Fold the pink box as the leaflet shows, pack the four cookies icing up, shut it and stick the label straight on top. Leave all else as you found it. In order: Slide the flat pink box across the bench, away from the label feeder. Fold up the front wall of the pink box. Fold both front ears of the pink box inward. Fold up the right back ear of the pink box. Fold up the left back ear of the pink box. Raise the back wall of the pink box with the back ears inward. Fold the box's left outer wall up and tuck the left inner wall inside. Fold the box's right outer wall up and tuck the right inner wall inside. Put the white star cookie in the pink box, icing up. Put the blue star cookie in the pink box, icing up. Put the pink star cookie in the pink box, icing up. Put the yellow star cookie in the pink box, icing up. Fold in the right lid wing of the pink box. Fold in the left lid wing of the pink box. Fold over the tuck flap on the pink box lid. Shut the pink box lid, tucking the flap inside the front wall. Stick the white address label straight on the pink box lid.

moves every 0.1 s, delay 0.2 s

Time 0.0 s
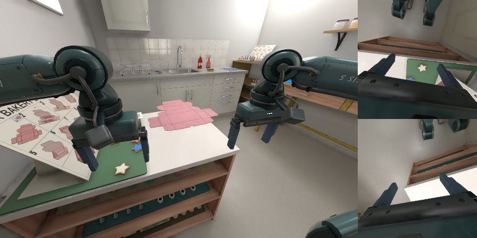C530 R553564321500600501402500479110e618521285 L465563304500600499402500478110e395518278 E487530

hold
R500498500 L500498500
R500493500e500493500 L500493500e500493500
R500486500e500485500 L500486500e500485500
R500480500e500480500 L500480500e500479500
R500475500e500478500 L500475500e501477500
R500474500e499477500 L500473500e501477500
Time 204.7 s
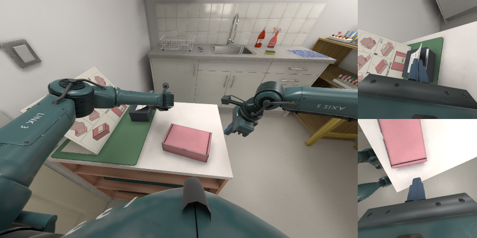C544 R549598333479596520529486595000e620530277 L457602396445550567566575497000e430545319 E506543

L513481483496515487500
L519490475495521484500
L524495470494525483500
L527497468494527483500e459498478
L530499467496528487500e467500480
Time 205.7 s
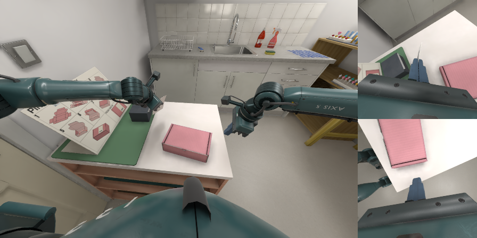C543 R549599333479596520529486595000e620531277 L478587371523568569564543436000e397536305 E506543

L533505467512530505500
L532508470515528504500
L531509472518527503500
L529510473519526502500e500527499
L523509479517520500500e498534496
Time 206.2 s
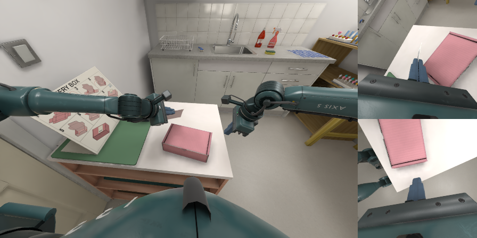C543 R549598333479596520529486595000e620530277 L496589353555559560517562423000e395538303 E506543

L516509485515514499500e497546490
L513510489514511499500e497558483
L511511490513510499500e499563476
L509511491513509498500e502561471
L507512493512507498500e505557468
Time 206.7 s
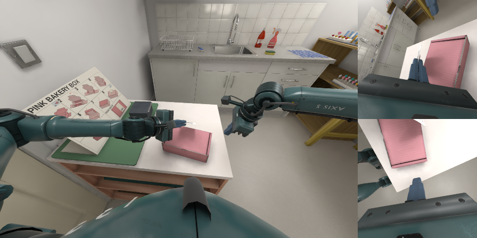C543 R549599333479596520529486595000e620530277 L508595342575541552492584446000e394567297 E506543

L506513494512506497500e507548468
L506513493513506497500e507538471
L505511494510504498500e506525479
L503506497505502499500e503511490
Le501502498
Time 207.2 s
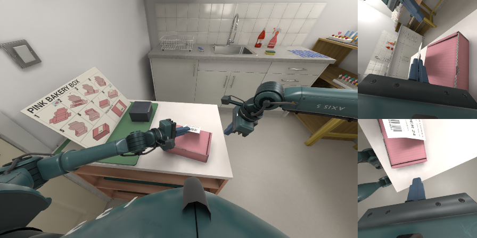C543 R549598333479596520529486595000e620530277 L512601338583526550490594468000e397589282 E506543

hold
hold
L500499500
hold
L500499500
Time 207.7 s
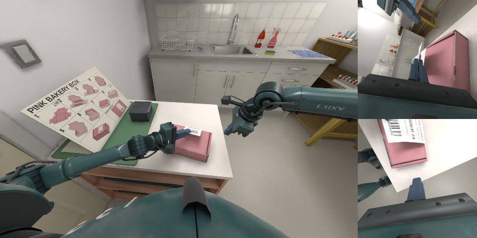C543 R549599333479596520529486595000e620530277 L512602338584524550490595470000e397590282 E506543

hold
hold
hold
R486503511497500500500 L499509498
R472506523494501500500 L499519496
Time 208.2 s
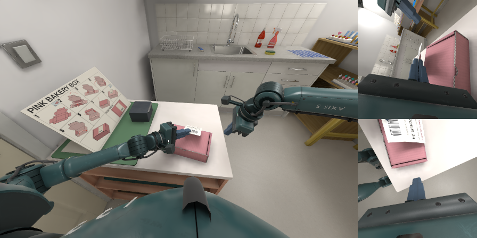C543 R549598333479596520529486595000e620530277 L512602338584524550490595470000e397590282 E506543

R465508528493501500500 L499522495
R466508526494501500500 L499520494
R468510522494501499500 L499517494
R470511520495501500500 L498515496e503510487
R473514514 L498511497e503509489
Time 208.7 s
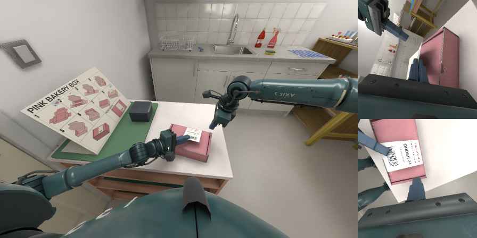C543 R534602345480597510530496595000e606532292 L512611335584524549490595470000e398595276 E506543

R476518508499500500500 L500507498e502506493
R477520504 Le501502497
R479520502 L500502500
R487512501
hold
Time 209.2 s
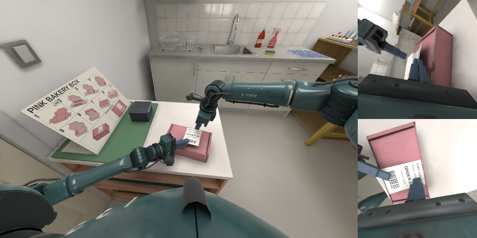C543 R520611350480598506531500595000e590538302 L512615334584524549491595470000e400598272 E506543

hold
R500500500
R500501500
R500507500 L499499498
R500513500 L498499497
R500514500 L499500497
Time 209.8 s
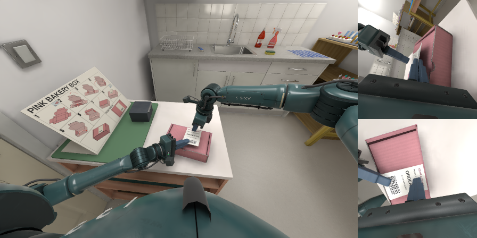C543 R518613350480598506531500595000e588539303 L512615334584524549490595470000e400598272 E506543

R500511500 L500500499500500500510
R500507500 L500499499e502503497
L500497499500500500516e501503496
L500497498e501503497
L500497499e500502498
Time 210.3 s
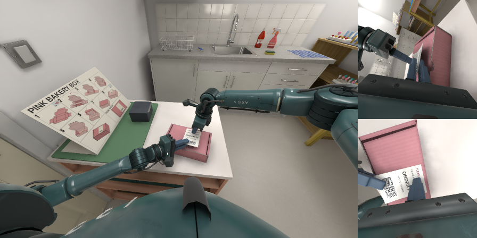C543 R518617350480598507531500595000e587542304 L511615333583524550490595470010e399599271 E506543

Le501501499
hold
L500500501
hold
hold
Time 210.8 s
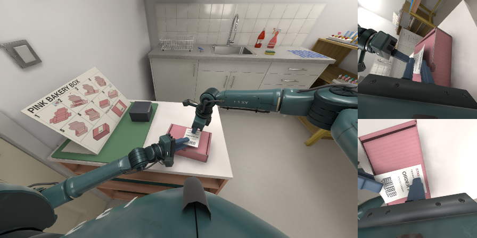C543 R518617351480598507531500595000e587542304 L511614333583524550490595470018e400599269 E506543

hold
hold
L500501502
hold
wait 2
L498500494e499503492
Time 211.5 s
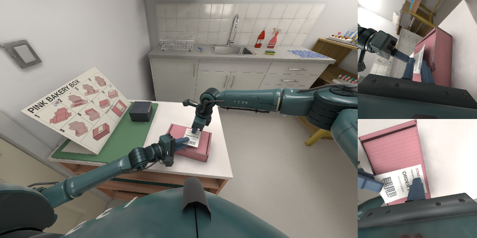C543 R518617350480598507531500595000e587542304 L511614333583524550490595470018e400599270 E506543

L496500487e498505483
L495499484e498506479
L495499484e498506479
L495499484e498505479
L495499486e499504480
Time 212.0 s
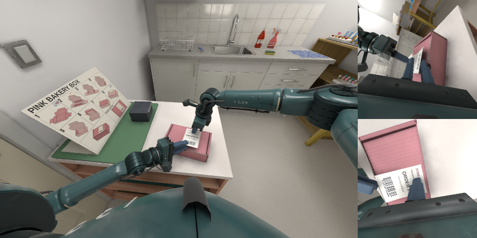C543 R518617351480598507531500595000e587542304 L509613327583524550490595470018e399602262 E506543

L497499492e500502487
R501506500 L497500498499500500503e498499496
R501505500 L484497506498500500500e486489501
R501503500 L468492511497500501506e471474507
R501501500 L461490513497500501500e463461512
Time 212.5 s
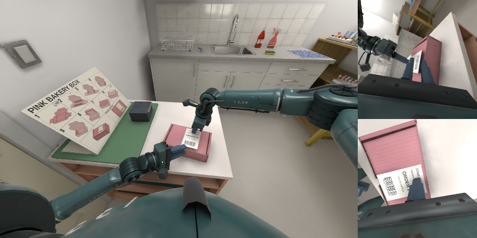C543 R518617351480598507531500595000e587542304 L507613323583524549490595469021e398602256 E506543

R501499500 L461490514497501501503e463453515
R501497500 L461490513497501501500e465445517
R500496500 L463490512497500501500
R499496500 L472493509497500501500
R500497500 L482496506
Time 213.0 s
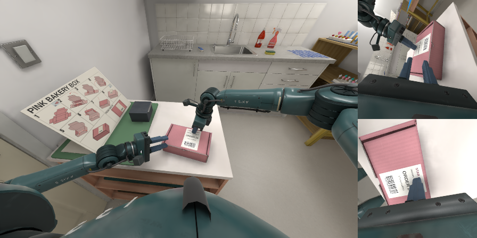C543 R518617350480598506531500595000e587541303 L486607330583529547488593464028e380581262 E506543

R500497500 L488497504
L489497504499500500503
R499498500 L488497504
L489498503499500501500
R500499500
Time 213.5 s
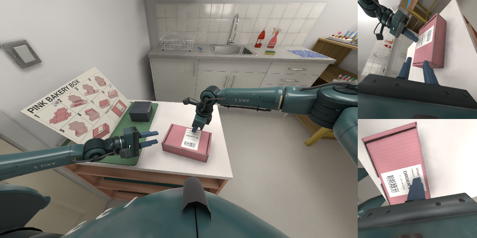C543 R518615350480598507531500595000e587541303 L477605333583531547488592462031e373561269 E506543

L499501500
hold
hold
hold
hold
hold
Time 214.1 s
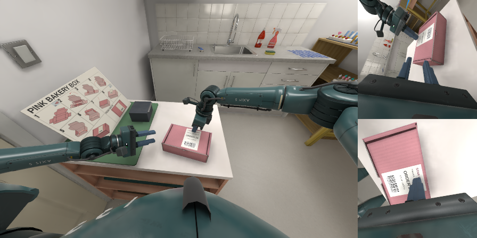C543 R518615350480598507531500595000e587540303 L474605333582532547487591461031e373555270 E506543

hold
L500500499
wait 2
R497500490
R494500481
R493501480
R494503484
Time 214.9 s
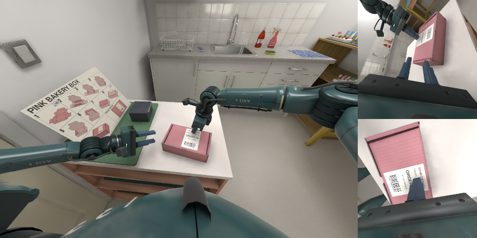C543 R517615346480598506531500595000e588540303 L474605333582532547487591461031e372555270 E506543

R496505489e500498500
R498506494e499498500 Le500500500
R499507497
R500508499 L500500500
R500505500
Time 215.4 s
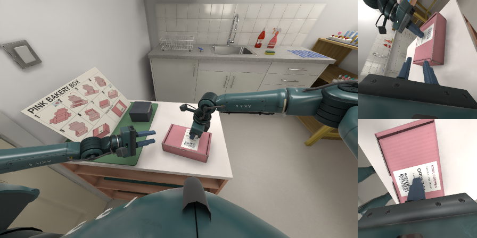C543 R515617341480598507531500595000e589539303 L474605333582532547487591461031e373555270 E506543

hold
R501502500
R500498500
R500495499
R499493498
R498494494
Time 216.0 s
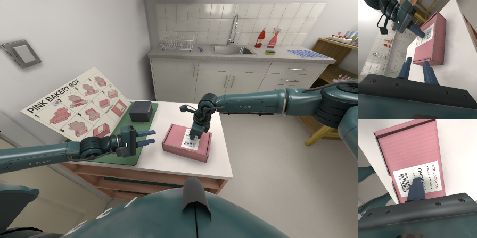C543 R515617341480598506531500595000e589539303 L474605333582532547487591461031e372555270 E506543

R496496489
R495498484
R494501481
R495505485
R497507491
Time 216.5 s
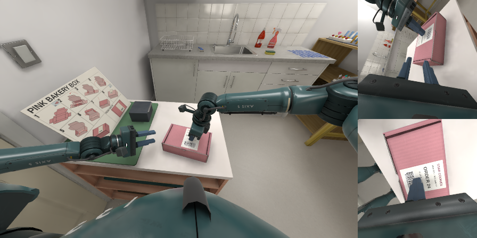C543 R513615336480598506531500595000e589537302 L474604333582532547487591461031e372555270 E506543

R498509496
R499509499
R500506499
hold
R500505497
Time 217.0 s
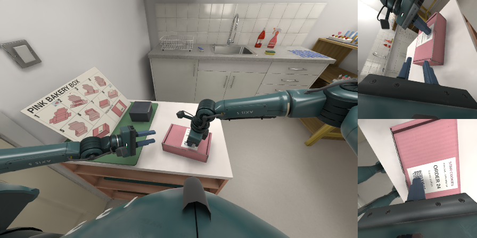C543 R512618332480598507531500595000e589539303 L474604333582532547487591461031e372555270 E506543

hold
R500505497
hold
hold
hold
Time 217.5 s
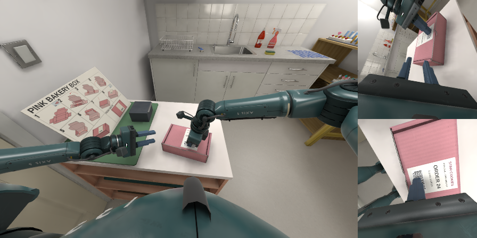C543 R512618331480598507531499595000e589538303 L474605333582532547487591461031e372555270 E506543

R500503498
R500502498
R500500499
R500499499
R500496500
R500493501
R500492500
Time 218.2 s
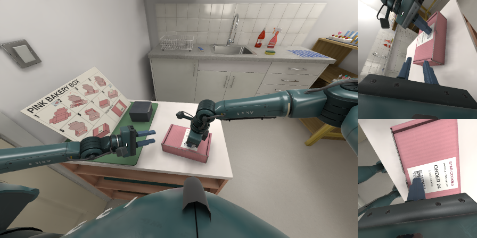C543 R512618331480598506531500595000e589538302 L474604333582532547487591461031e372555270 E506543

R500492500
hold
R500498500
hold
hold
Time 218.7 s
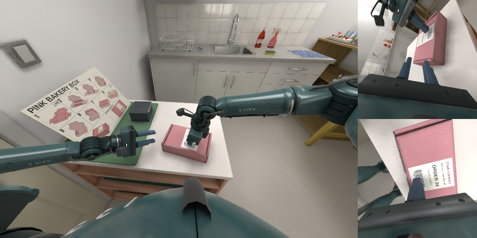C543 R512614331480598506531500595000e590537302 L474604333582532547487591461031e372555270 E506543

R504490499 L497497501500500500506
R510481498500500500516 L494494502500500499513
R519477496 L493492502
R528479493500500500530 L493492502499500500509
R535479491e531487479 L493492502
R537480490500500500540e533486475 L493493502500500500506
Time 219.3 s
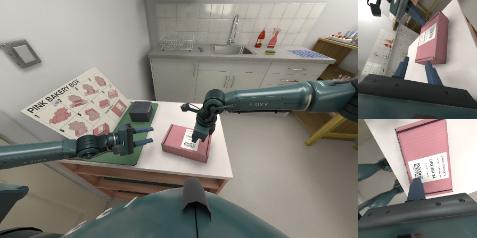C543 R519606329480598507531500595000e598532297 L472601334583531547488591461050e372550270 E506543

R539480490500500500540 L493493502
R539480490499500500540 L493493502500500500504
R539481491499500500540 L494493502
R536482491500500500536 L496495502
R523489494 L498498501
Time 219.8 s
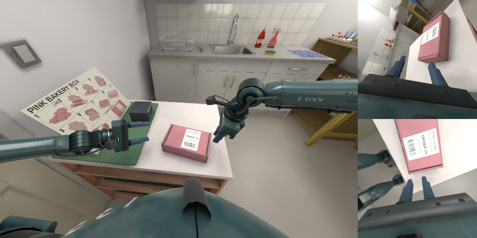C543 R540595324480598507531500595033e615527282 L468597335583531547488591461060e371545268 E506543

R508496498
R500500500499500499500
hold
hold
hold
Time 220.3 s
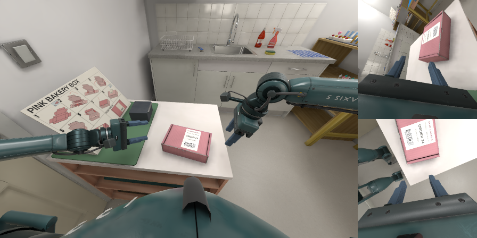C543 R546592322480598506531500595060e619527277 L468597335583531547488591461060e371545268 E506543

hold
hold
hold
hold
hold
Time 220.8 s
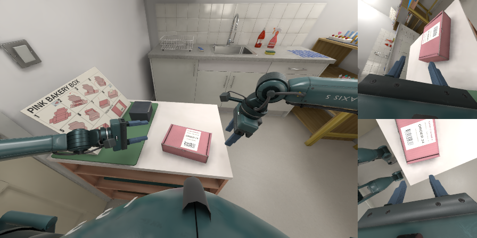C543 R546592322480598506531500595060e619527277 L467597335583531547488591461060e370545268 E506543

hold
hold
hold
hold
hold
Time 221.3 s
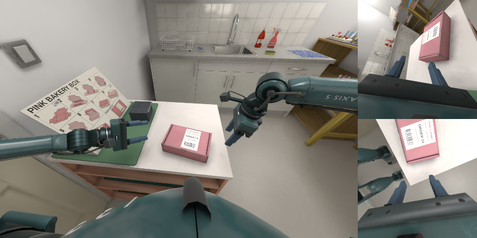C543 R546592322480598506531500595060e619527277 L467597335583531547488591461060e370545268 E506543

done
